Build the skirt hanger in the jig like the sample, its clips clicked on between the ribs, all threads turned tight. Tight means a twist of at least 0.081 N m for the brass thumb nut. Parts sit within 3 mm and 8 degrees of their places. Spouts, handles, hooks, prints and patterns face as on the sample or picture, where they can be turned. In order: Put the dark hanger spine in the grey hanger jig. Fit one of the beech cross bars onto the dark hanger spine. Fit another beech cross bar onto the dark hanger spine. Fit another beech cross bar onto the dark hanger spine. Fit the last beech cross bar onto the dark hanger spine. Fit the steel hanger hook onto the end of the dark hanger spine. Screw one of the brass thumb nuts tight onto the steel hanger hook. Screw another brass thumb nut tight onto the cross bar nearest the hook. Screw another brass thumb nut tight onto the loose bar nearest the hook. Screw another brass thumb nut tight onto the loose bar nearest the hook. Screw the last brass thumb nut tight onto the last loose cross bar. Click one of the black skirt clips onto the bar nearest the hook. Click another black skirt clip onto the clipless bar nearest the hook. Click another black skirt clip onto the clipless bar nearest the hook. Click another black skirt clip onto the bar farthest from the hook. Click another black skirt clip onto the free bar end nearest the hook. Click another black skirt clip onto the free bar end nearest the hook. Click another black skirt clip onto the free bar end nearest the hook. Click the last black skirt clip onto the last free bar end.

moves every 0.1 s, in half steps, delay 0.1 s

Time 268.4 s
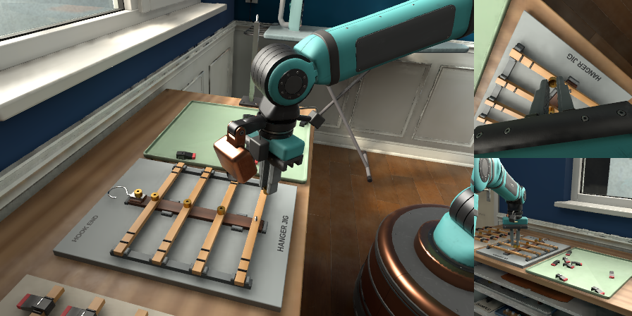C533 R519598373500600501559501419014

R475504448498472499500
R483510462500480500500
R492510477500486500500
R497508491
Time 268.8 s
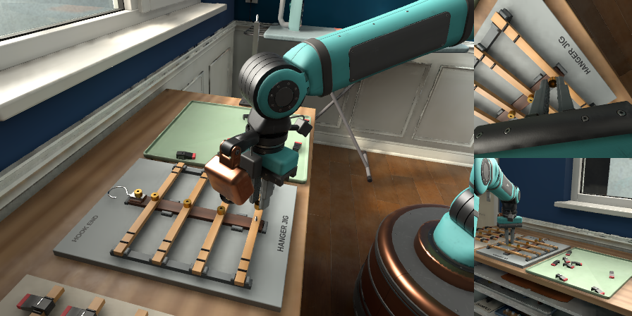C533 R515600363500600500573500431014

hold
R501498502
hold
hold
R503500500
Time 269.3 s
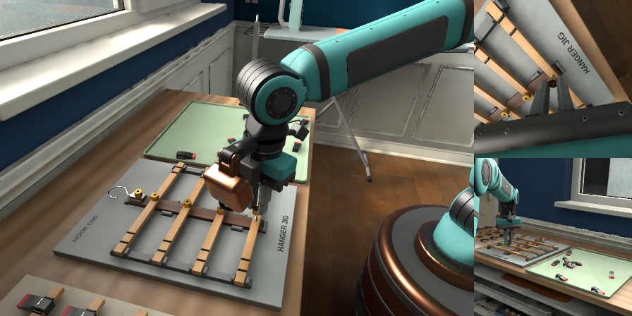C533 R514601362500600500575500434014

R503504500
R501508502
R503508503
R503510503
